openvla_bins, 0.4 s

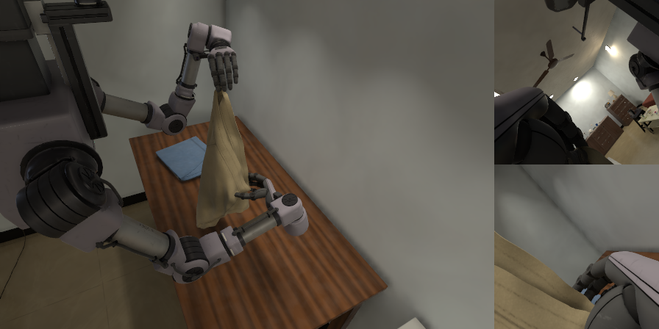R -15 73 971, -94 -8 32, 30 -60 74, 71, tips 15 4 124, 24 90 125, 5 89 125, -15 90 122, -37 90 109. L -73 -211 792, 17 98 -8, 1 8 100, 0, tips 17 -47 121, 21 -57 125, 5 -56 125, -11 -51 122, -29 -53 109. Base. Camera 1015, 4 -77 -64

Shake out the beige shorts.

126 131 125 128 128 128 87 130 154 125 127 113 127 128 120 127 129 121 128 129 122 128 128 128 128 128 128 128 0 128 128 128 128 128 128 128 128 128 128 128 128 128 128 128 128 128 128
